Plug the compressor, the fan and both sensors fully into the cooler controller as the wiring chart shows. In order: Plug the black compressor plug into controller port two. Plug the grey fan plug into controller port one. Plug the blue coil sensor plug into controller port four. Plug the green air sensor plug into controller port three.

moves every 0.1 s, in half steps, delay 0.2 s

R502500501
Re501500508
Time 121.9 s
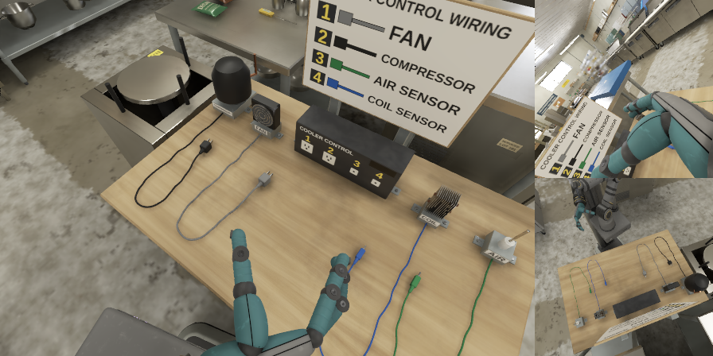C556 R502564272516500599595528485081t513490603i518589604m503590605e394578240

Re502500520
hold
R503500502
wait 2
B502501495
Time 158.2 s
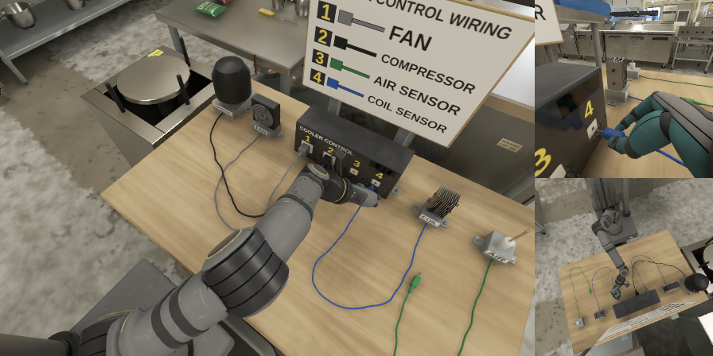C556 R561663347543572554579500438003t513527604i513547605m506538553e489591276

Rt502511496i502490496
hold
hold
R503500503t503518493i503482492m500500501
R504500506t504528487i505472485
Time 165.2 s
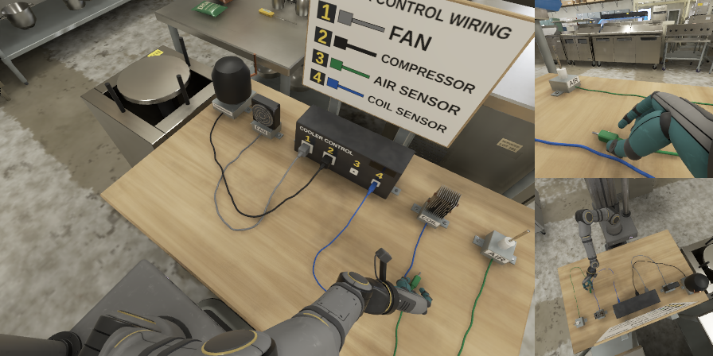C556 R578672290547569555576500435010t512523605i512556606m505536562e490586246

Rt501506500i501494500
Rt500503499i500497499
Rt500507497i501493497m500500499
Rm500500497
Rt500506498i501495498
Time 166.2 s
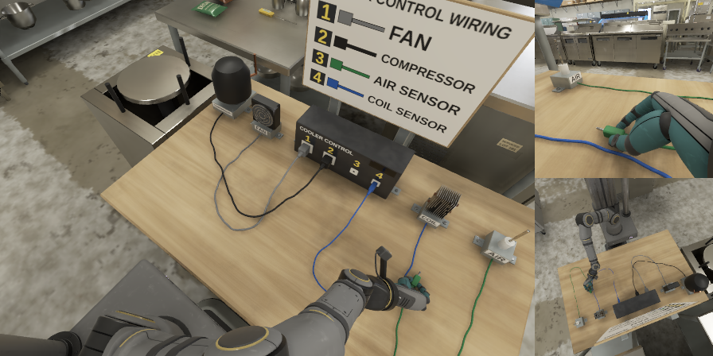C556 R579674292547569555576500435002t513529605i514551605m505537558e492589247

R498478506m500500498
R489454517t501509497i501491497m501500498
R479436532502498501500m500500498
R464426552e458450524
R451428573500496500500m500501498e456452530
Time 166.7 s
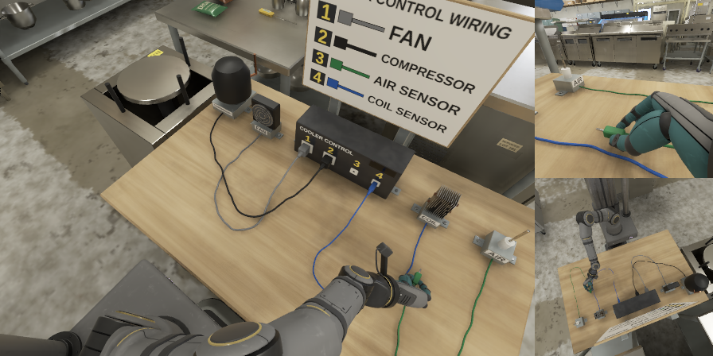C556 R578670293547569555576500435001t513530604i513551605m505537555e490587248

R438446591
R427464607500496500500
R422478615500496500500
R420484619500496500500
R420486621500496500500
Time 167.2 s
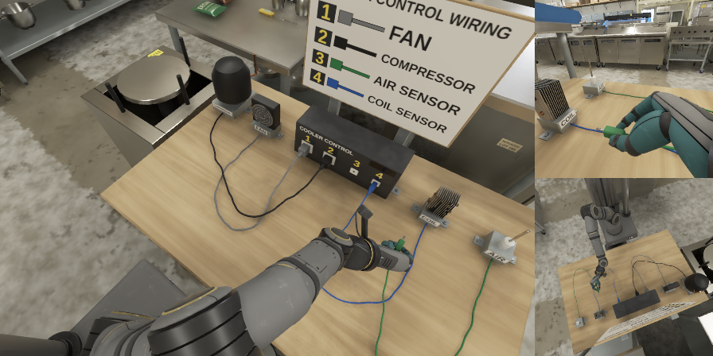C556 R567658310546568557577500437002t513529604i513550605m505538553e482578255

R418486620500496500500e496504548
R418488620499496502500e500510548
R423492618499496502500
R437504609500496500500
R459520593500496500500
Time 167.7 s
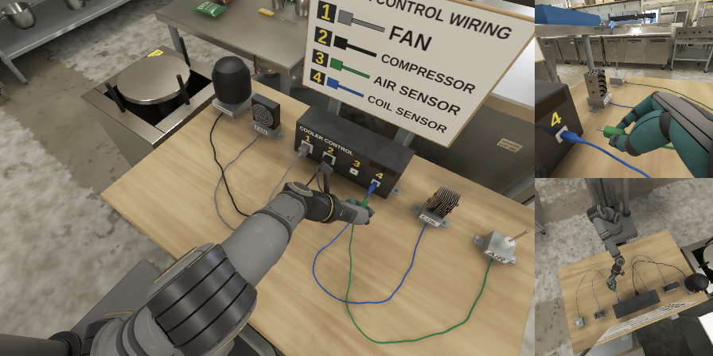C556 R550655335545568558579500439002t513529604i513550605m505538553e480577265

R485536576
R507546559
R516540541t501510497i501491497
R516528526
R510512513t501509497
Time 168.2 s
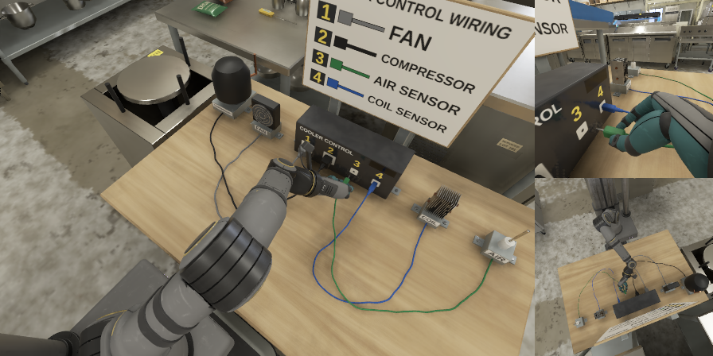C556 R544661352543569558580500440002t513529604i513550605m505538553e484585276

hold
hold
hold
R508500507500504500500
R513500516500506500500
R515502521499506502500
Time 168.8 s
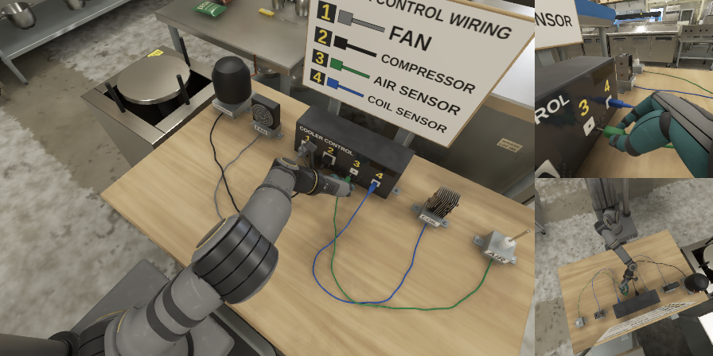C556 R546663355543569559580500440002t513529604i513550605m505538553e486589279

R515502521
hold
R506500507
hold
Rt502511497i502490497
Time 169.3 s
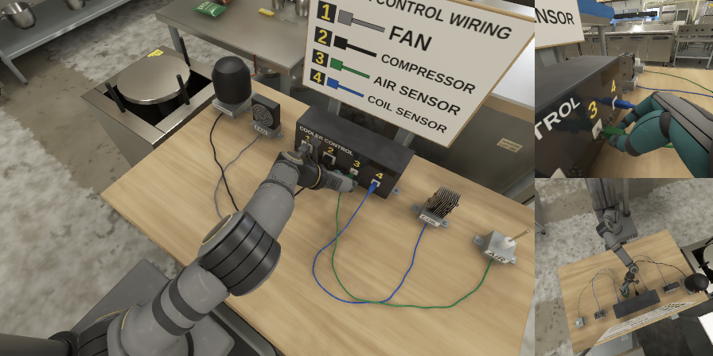C556 R549664358544569557578500438002t512530604i513550605m505538553e487592282

Rt503513496i502488496
Rt503515495i502486495
R501500503t504522491i504478490
R502500505t505531484i506470483
R504500510
